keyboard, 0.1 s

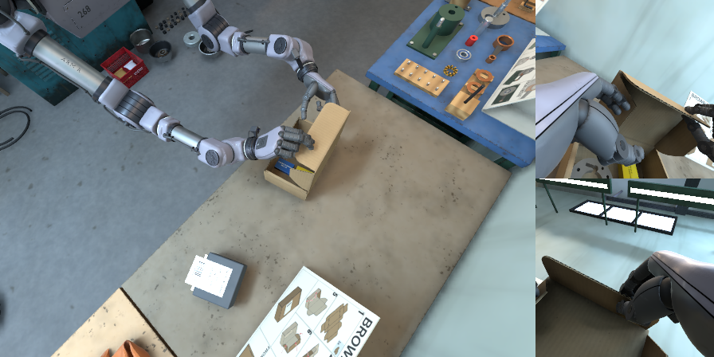R 78 572 307, 96 19 -19, 19 -98 -1, 0, tips 15 43 123, 21 56 124, 5 55 124, -12 43 55, -28 40 50. L 116 623 426, -25 32 -92, -95 8 29, 59, tips 15 -9 124, 24 -82 126, 5 -84 125, -11 -40 66, -27 -38 59. Base. Camera 802, -5 93 35, 100 5 0

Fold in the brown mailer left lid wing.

L> d4 f1 s10 q1
